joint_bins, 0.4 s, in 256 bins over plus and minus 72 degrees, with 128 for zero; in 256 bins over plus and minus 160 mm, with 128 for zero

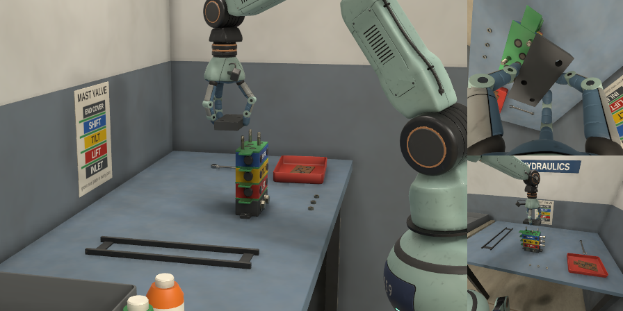R joints 54 20 84 9 70 -33, 312 -411 221, 0 0 -100, 92 -40 0, 50, tips 0 -50 147, 19 16 144, -19 15 144. Torso joints 199. Base. Camera 583 1232 505, -17 -96 -22, -98 17 0

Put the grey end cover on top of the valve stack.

133 120 145 129 119 120 61 128 128 128 128 128 128 128 128 128 128 128 128 128
